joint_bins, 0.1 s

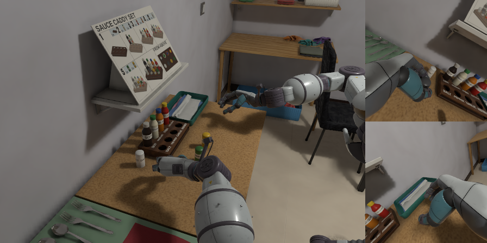R joints 144 89 -111 134 -157 59 -32, 715 -407 95, 74 41 -53, 49 -87 1, 58, tips 21 19 153, 30 97 155, 6 97 154. L joints 115 54 -80 122 30 -56 133, 811 72 93, 41 -73 -55, -87 -50 1, 27, tips 22 -34 153, 30 -78 154, 6 -84 154. Torso joints 257. Base. Camera 487 792 768, 30 -79 -53, -94 -35 0

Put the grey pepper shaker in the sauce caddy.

128 128 128 128 129 128 128 124 128 128 128 128 128 128 128 128 128 131 119 126 125 125 117 133 26 128 128 128 128 128 128 128 128 128 127 128 128 128
